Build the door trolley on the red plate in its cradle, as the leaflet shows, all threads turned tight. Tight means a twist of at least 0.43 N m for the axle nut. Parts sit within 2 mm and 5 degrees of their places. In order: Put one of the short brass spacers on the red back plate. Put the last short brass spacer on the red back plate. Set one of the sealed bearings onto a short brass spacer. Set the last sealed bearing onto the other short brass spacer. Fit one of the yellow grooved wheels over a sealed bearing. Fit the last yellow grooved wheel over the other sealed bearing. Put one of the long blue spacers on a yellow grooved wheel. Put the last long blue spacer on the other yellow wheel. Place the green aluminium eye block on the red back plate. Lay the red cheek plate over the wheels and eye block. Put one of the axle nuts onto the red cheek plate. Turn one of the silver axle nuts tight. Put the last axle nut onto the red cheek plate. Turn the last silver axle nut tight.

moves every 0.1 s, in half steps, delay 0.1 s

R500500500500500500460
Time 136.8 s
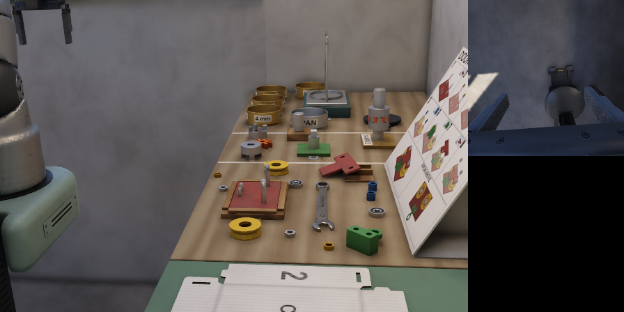C519 R381546616500600500599500486110e391464529

R513508491500504500460
R535520480500512500460
R559530467500520500460
R575538457500526500463
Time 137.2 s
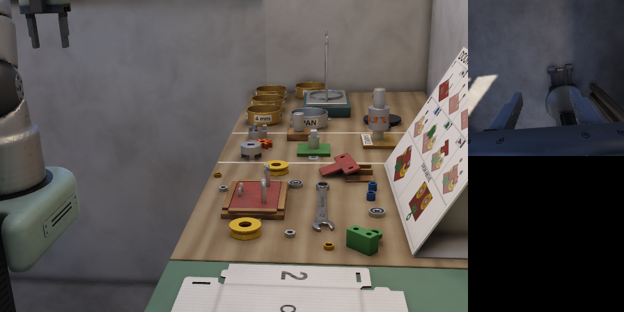C519 R387549613500600500598500480054e392463527

R582542452500530500500
R584544448500530500500
R583544450500530500500
R585546451500530500500
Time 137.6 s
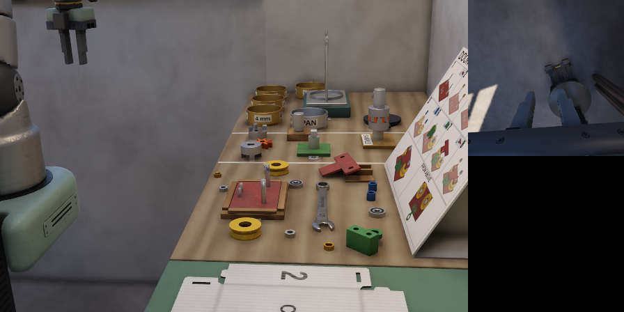C519 R405558602500600500591500459031e397460521

R585544451500530500500
R585544451500530500500
R583544450500530500500
R583546450498530499500
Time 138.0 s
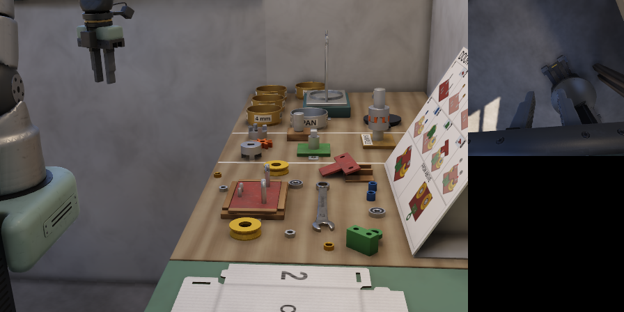C519 R423568591499600500579501439031e402459519

R585546451498530499500
R585546451500530500500
R583544450500530500500
R583544450501530498500
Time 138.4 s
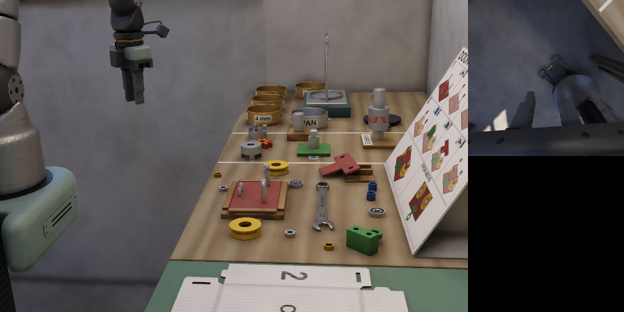C519 R442578580499600500563501422031e407460520

R585544451500530500500
R585544451500530500500
R585546451498530499500
R583544450498530499500
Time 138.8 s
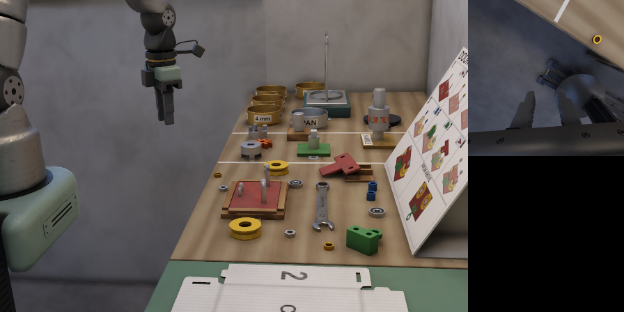C519 R461588569499600500543500410031e416463524

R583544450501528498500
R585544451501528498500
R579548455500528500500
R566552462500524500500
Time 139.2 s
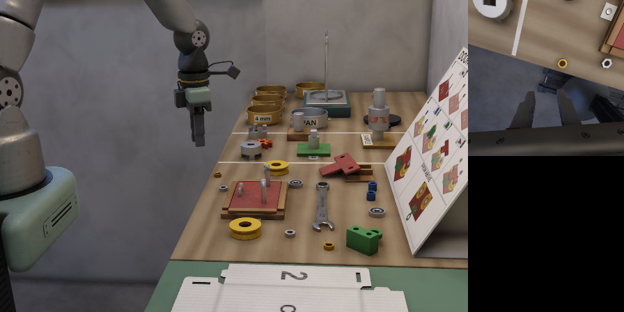C519 R479598558500600500522500402031e428469528

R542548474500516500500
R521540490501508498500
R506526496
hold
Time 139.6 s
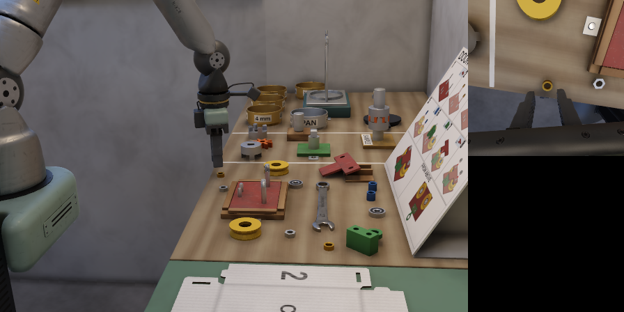C519 R487608553500600500512500401031e438476532

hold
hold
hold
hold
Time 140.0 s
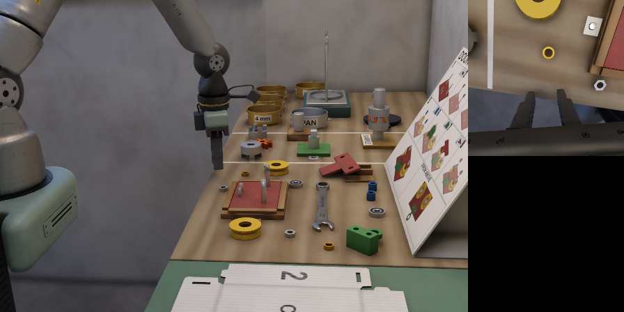C519 R487609553500600500512500401031e438477532

R504500500
R525500499
R547498499
R565498499
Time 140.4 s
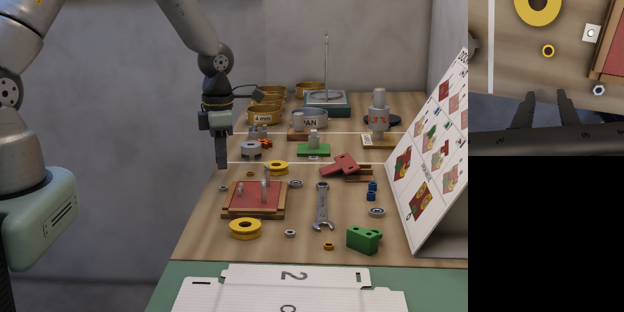C519 R491609553500600500512500401031e440477532

R571498497
R556498499
R536498500
R516500499
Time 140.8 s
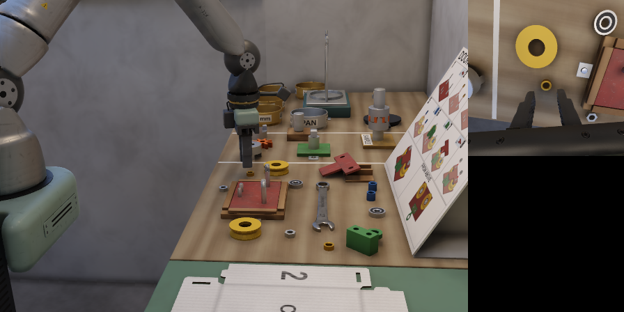C519 R504608553500600500512500401031e446482532

hold
hold
hold
R500514500
R499530502
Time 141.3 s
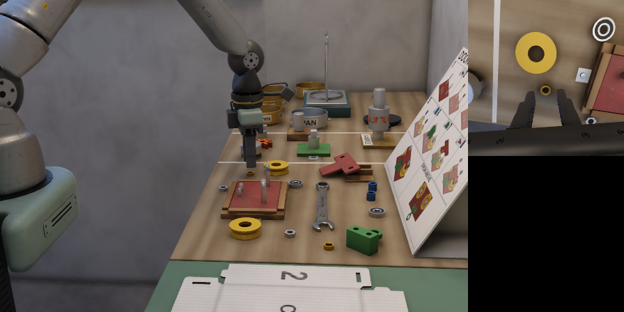C519 R505608553500600500512500401031e447483532

R499532502
R500524500
R500512500500500500500
hold
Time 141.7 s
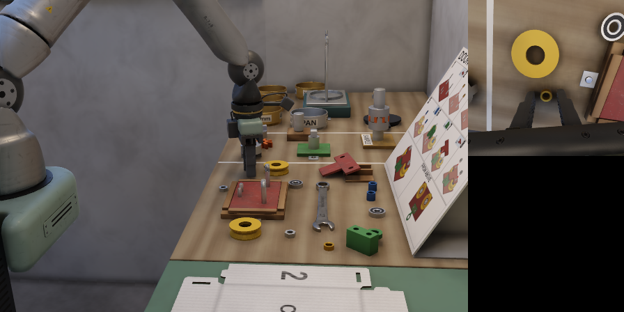C519 R505614553500600500512500401031e450486533

R500500500
R501500498500500500469
hold
R500500500
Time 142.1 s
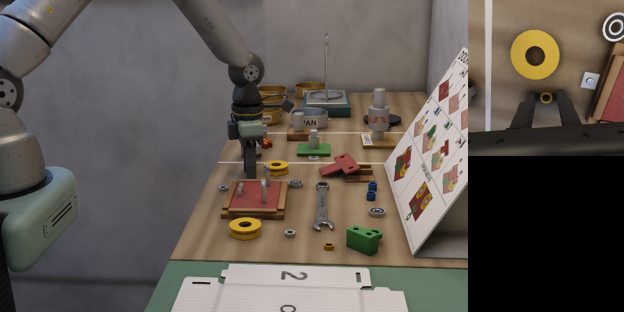C519 R505615553500600500512500401026e450486534

hold
R500484500
R500454500
R503426495
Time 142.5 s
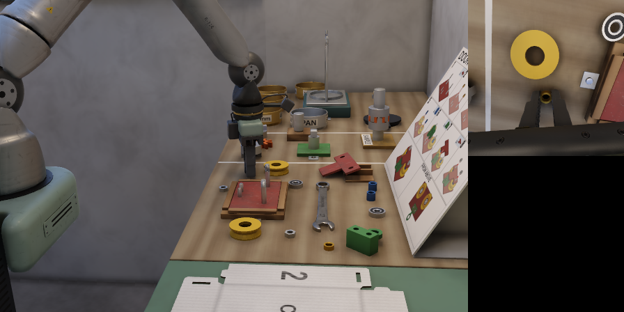C519 R505613553500600500512500401016e450486533

R504408484
R512418459
R522450426
R530482405
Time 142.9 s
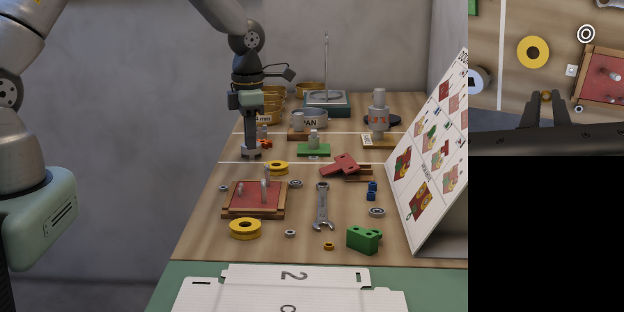C519 R506596549500600500512500401016e443476526

R528498404
R522504421
R516504445
R509502469
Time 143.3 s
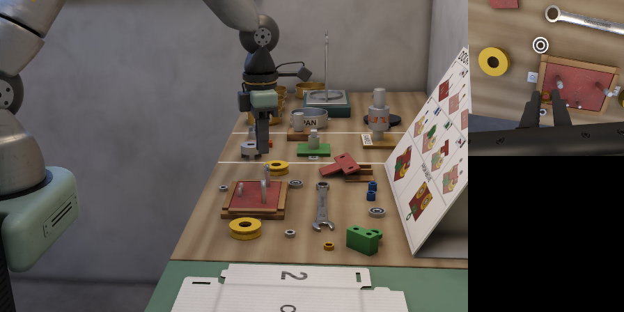C519 R512594529500600500512500401016e447473517

R504500488
hold
hold
R500512500
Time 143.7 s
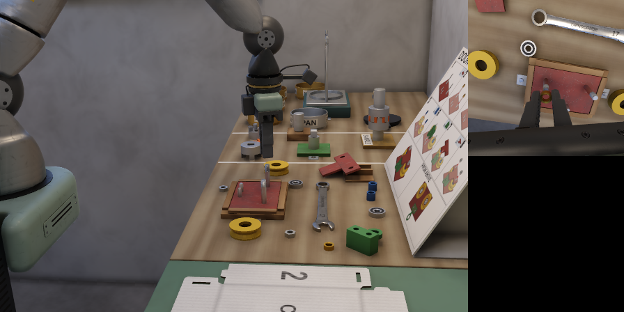C519 R513594525500600500512500401016e448473516

R500526500
R500534500
R500538500
R500548500
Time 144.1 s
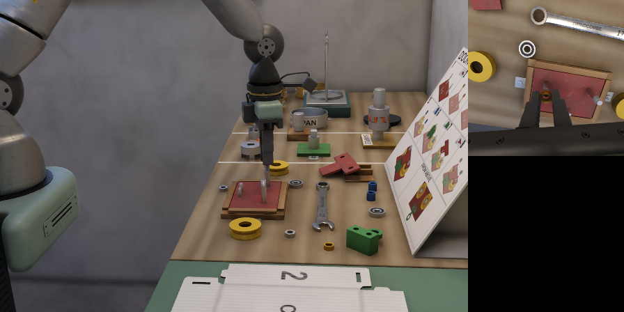C519 R513599525500600500512500401016e451475517

R499554502
R500544500
R500528500
R500514500
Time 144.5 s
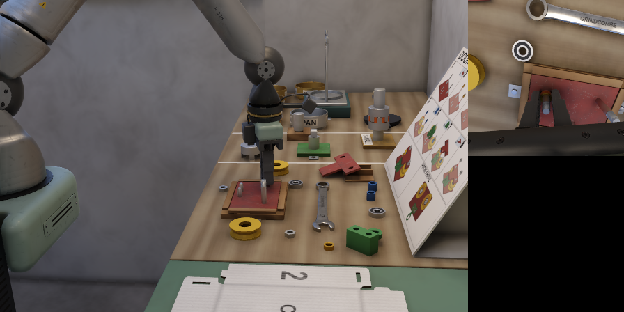C519 R513609525500600500512500401016e456480519

hold
hold
R500502500500500500511
hold
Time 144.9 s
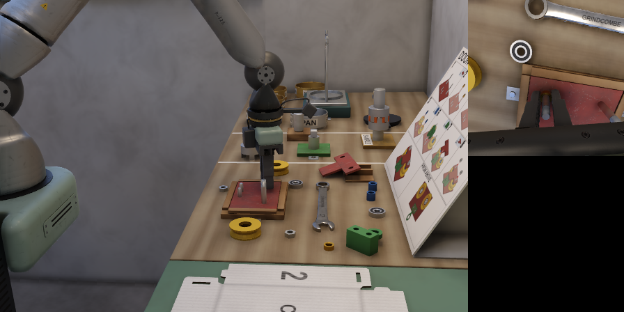C519 R513610525500600500512500401016e457481519

hold
hold
R500492500
R500476500
R500456500
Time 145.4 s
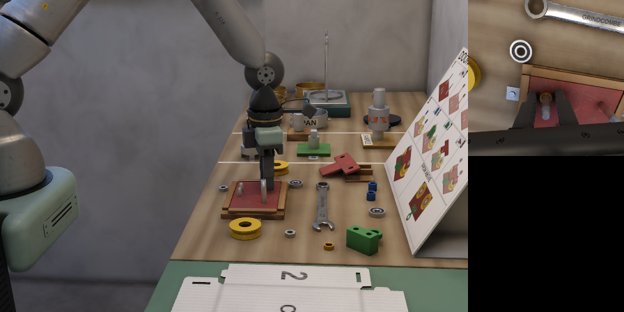C519 R513610525500600500512500401027e457481519

R500438500
R508434484
R520446452
R529468420500500500504
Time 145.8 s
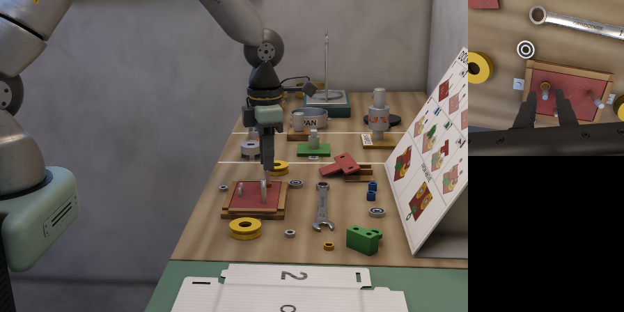C519 R513598524500600500512500401027e451475516

R535488403
R538500398
R539506396
R539506396
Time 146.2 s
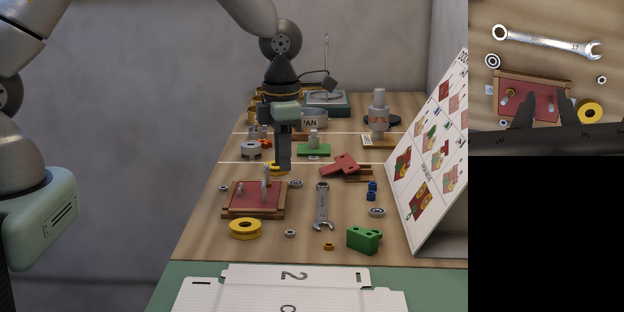C519 R521594504500600500512500401031e455473506

R540504395
R540504395
R537508395
R532524409
